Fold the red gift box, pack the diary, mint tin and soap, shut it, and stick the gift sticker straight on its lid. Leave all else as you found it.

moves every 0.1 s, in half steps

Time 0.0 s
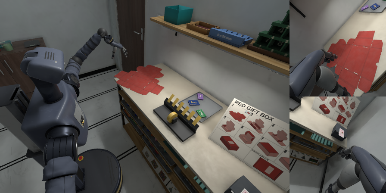C542 R537655257500600500594500534096t515488623i521606624m504606625r487607622l472604602e453654236 L452637523500600500406500466096t515512623i521394624m504394625r487393622l472396602e370637498

hold
R500496500 L500496500
R500484500e500484500 L500484500e500484500
R500468500e500468500 L500468500e502470500
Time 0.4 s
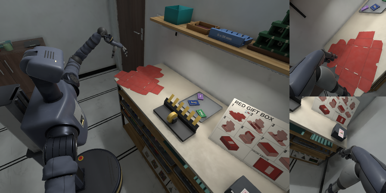C542 R537654257500600500594500534096t515488623i521606624m504606625r487607622l472604602e453652236 L452635523500600500406500466096t515512623i521394624m504394625r487393622l472396602e370636498

R500454500e500456500 L500454500e498450500
R500446500e502450500 L500444500e488430498
R500446500e502450500 L500446500e490434499
R500452500e500454500 L500452500e498448498
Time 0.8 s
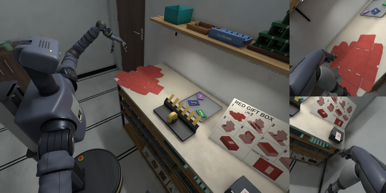C542 R537642256500600500594500534096t515488623i521606624m504606625r487607622l472604602e453642236 L452623523500600500406500466096t515512623i521394624m504394625r487393622l472396602e368623497

R500456500e500456500 L500456500e502460500
R500458500e498458500 L500458502e502460500
R500456500e498456500 L500458500e502458500
R500458500e498456500 L500458500e504464501
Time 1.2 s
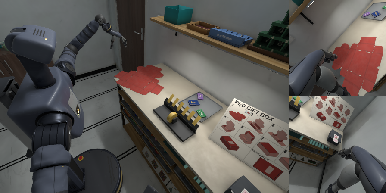C542 R537632257500600500594500534096t515488623i521606624m504606625r487607622l472604602e453632236 L452614523500600500406500466096t515512623i521394624m504394625r487393622l472396602e368614497

R500466500e496462501 L500466500e512482502
R500482500e496480501 L500482500e510494501
Le502498500
hold
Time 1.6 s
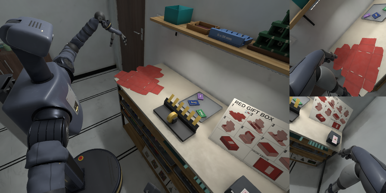C542 R537629257500600500594500534096t515488623i521606624m504606625r487607622l472604602e453627236 L452611523500600500406500466096t515512623i521394624m504394625r487393622l472396602e370611498

hold
hold
L500498500
B499500503
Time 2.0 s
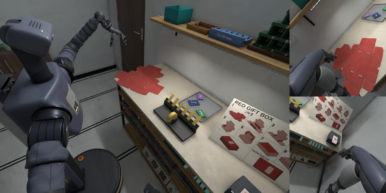C542 R537629257500600500594500534096t515488623i521606624m504606625r487607622l472604602e453627236 L452610523500600500406500466096t515512623i521394624m504394625r487393622l472396602e370611498

B497500511
R498500500 B494500522
L496498501 B491500534
R498498502 L494500501 B489500545
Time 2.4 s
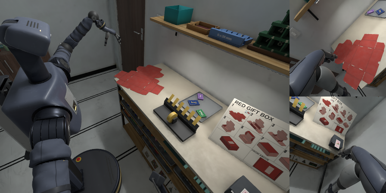C542 R542629266500600500591500541096t515488623i521606624m504606625r487607622l472604602e457627239 L437610526500600500409500459096t515512623i521394624m504394625r487393622l472396602e359611495

L494500501 B486499554
R500498502 B484499562
R498498502 B482499568
B481499573
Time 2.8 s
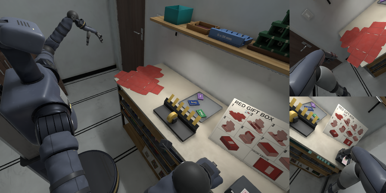C542 R550629294500600500582500557096t515488623i521606624m504606625r487607622l472604602e472627250 L398611529500600500418500443096t515512623i521394624m504394625r487393622l472396602e330612485

B479498578
R500500500 L498498500 B478498581
B478498581
L498500498 B479498578
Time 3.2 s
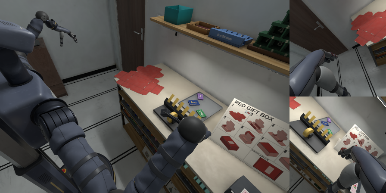C542 R553629330500600500566500575096t515488623i521606624m504606625r487607622l472604602e487627268 L349610522500600500434500425096t515512623i521394624m504394625r487393622l472396602e294611463

B480498576
B481499572
L502498500 B482499567
B484499560
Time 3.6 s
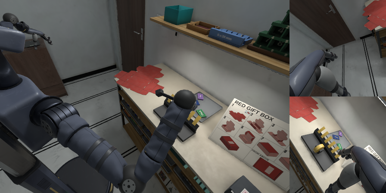C542 R548629360500600500549500587096t515488623i521606624m504606625r487607622l472604602e497627287 L309611505500600500451500413096t515512623i521394624m504394625r487393622l472396602e267612436

B487499552
R502500498 B489499542
L505500503 B492499532
B494499521
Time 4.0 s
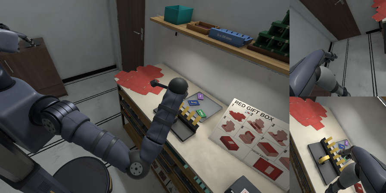C542 R543629375500600500539500592096t515488623i521606624m504606625r487607622l472604602e501627299 L290610494500600500461500408096t515512623i521394624m504394625r487393622l472396602e253612417

R502502498 L504500501 B498500510
B504500508
R502500500 B516500517
B529500534
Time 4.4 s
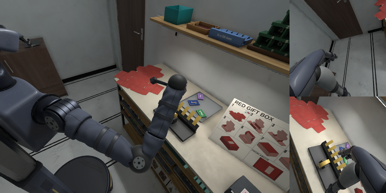C542 R543628385500600501535499594096t515488623i521606624m504606625r487607622l472604602e503627305 L284610492500600501465501406096t515512623i521394624m504394625r487393622l472396602e251611414

R502502512 L499504508 B541501549
B550503562
R497500509 B558504570
L496502501 B563504573
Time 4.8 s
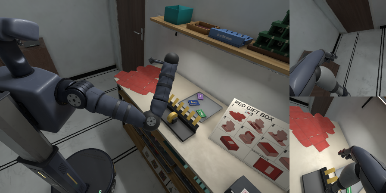C542 R539629431500600500520500598096t515488623i521606624m504606625r487607622l472604602e512627348 L267610496500600500480500402096t515512623i521394624m504394625r487393622l472396602e246611413

R496498503 B565504574
R498500502 B563504574
B559504570
B552503561
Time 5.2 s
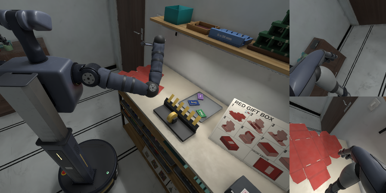C542 R520629497500600500496500600096t515488623i521606624m504606625r487607622l472604602e515627403 L241611497500600500503500400096t515512623i521394624m504394625r487393622l472396602e240612411

B543503549
R501498492 B531502536
L503496495 B519501520
R505498491 B507501504
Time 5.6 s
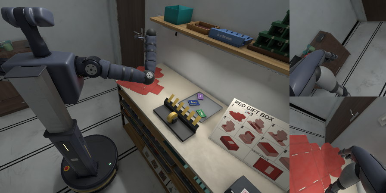C542 R508629521500600499487501599096t515488623i521606624m504606625r487607622l472604602e511627433 L230611495500600500513500401096t515512623i521394624m504394625r487393622l472396602e238612409

R507498491 L505496495 B502501491
B502501481
B504501471
R501502504 L501502508 B506501461
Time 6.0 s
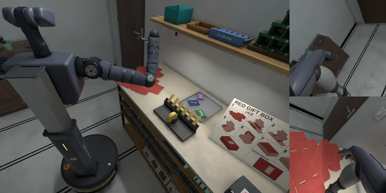C542 R516629513500600500493500600096t515488623i521606624m504606625r487607622l472604602e512627428 L236610505500600500507500400096t515512623i521394624m504394625r487393622l472396602e238611416

B508500451
R504500497 B509500442
L502498500 B510500435
L502498500 B512500429
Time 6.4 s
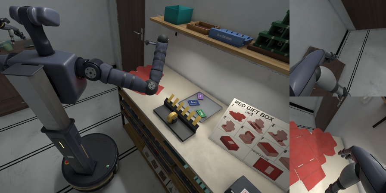C542 R534629491500600500511500599096t515488623i521606624m504606625r487607622l472604602e514628409 L257610532500600500489500401096t515512623i521394624m504394625r487393622l472396602e242610442

R500500500 B513500424
B513500419
L502500502 B513500417
B514500416
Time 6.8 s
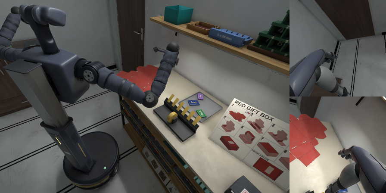C542 R550629458500600500533500594096t515488623i521606624m504606625r487607622l472604602e513628384 L290611562500600500467500406096t515512623i521394624m504394625r487393622l472396602e255610477

R501500496 B514500416
B513500417
B512500420
B512500426
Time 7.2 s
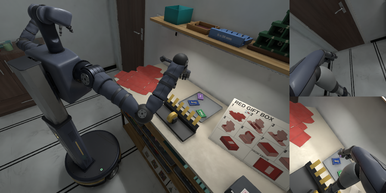C542 R559629422500600500554500584096t515488623i521606624m504606625r487607622l472604602e505628358 L330611583500600500446500416096t515512623i521394624m504394625r487393622l472396602e276609509

B511500433
R500500502 B510500440
L498500500 B509500448
R498498502 B507500458
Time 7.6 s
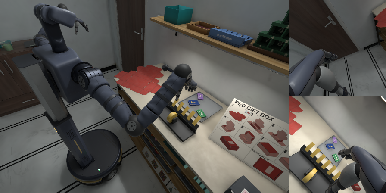C542 R560629396500600500567500574096t515488623i521606624m504606625r487607622l472604602e496628341 L360610592500600500433500426096t515512623i521394624m504394625r487393622l472396602e296610529

L496500501 B505500469
R498498500 B504500481
L496500499 B502500492
R501498504 L496500501
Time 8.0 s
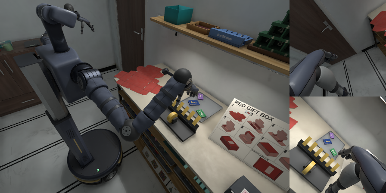C542 R560629388500600500571500571096t515488623i521606624m504606625r487607622l472604602e491628335 L370610594500600500429500429096t515512623i521394624m504394625r487393622l472396602e305610536

hold
hold
hold
R500502500
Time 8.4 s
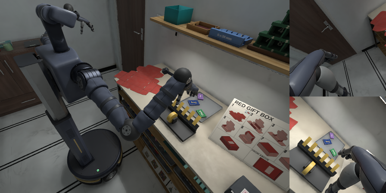C542 R560629389500600500571500571096t515488623i521606624m504606625r487607622l472604602e492627335 L369610594500600500429500429096t515512623i521394624m504394625r487393622l472396602e305611536

hold
hold
hold
hold
Li498500500m500512501r500507501l500501500
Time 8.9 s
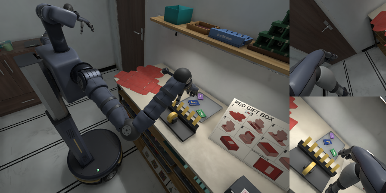C542 R560629389500600500571500571096t515488623i521606624m504606625r487607622l472604602e492627335 L369610594500600500429500429096t515512623i521394624m504394625r487393622l472396602e305611536

Li496500500m500543488r500533498l502518507
Li495500500m501558464r502561474l505549500
Lm502543455r502554453l507562474
Li498500500m502519466r504530452l505543455
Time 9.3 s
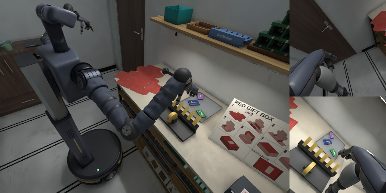C542 R560629389500600500571500571096t515488623i521606624m504606625r487607622l472604602e492627335 L369610594500600500429500429072t515512623i516396624m505454586r490458586l477456591e305611536

Lr502507473l503514462
Lm500502493r500501492l501500480
Lm500501495r500500495
Ll501500496
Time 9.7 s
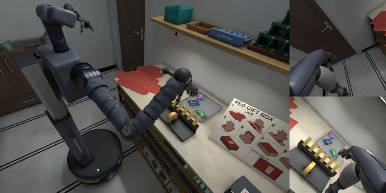C542 R560629389500600500571500571096t515488623i521606624m504606625r487607622l472604602e492627335 L369610594500600500429500429072t515512623i515395624m506456576r490460570l479461561e305611536

Ri498500500m500488501r500494501l500499500 Lr500500498
Ri496500500m500457488r500467498l502482507 Lr500500499
Ri495500500m502442464r502438474l505451500
Rm502457455r502445453l507438474
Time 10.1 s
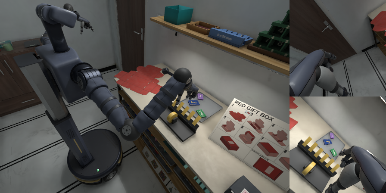C542 R560629389500600500571500571076t515488623i517605624m505553602r487555608l474568608e492627335 L369610594500600500429500429072t515512623i515394624m506457574r490460567l479461559e305611536

Ri498500500m502481466r503470452l505457455
Rl503485459
Rm500498493l500500480
Rm500499495
